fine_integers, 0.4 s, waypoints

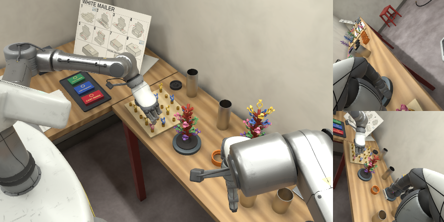R 388 -196 389, 0 0 -100, 71 70 0, 104, tips 9 -10 133, 25 112 135, 7 113 135, -11 113 131. L 528 290 91, 20 -3 -98, 12 99 -1, 14, tips 15 -30 134, 17 -72 135, 7 -47 80, -10 -44 71. Base. Camera 69 -405 960, 43 56 -71, 77 -64 -3
38777,-19592,38883,12160,28953,-35,10370,876,-1001,13306,2488,11228,13491,651,11270,13534,-1136,11310,13134,52785,29003,9143,1682,29310,-341,1353,1511,-2972,13432,1654,-7190,13510,664,-4699,8018,-1047,-4358,7109,0,0,0

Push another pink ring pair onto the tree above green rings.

38776,-19597,38882,12158,28950,-41,10370,877,-993,13308,2491,11221,13493,655,11266,13535,-1140,11305,13136,52899,29212,4738,1818,29461,-727,1307,1535,-2912,13429,1638,-7152,13502,623,-4659,7967,-1043,-4355,7071,2,3,0
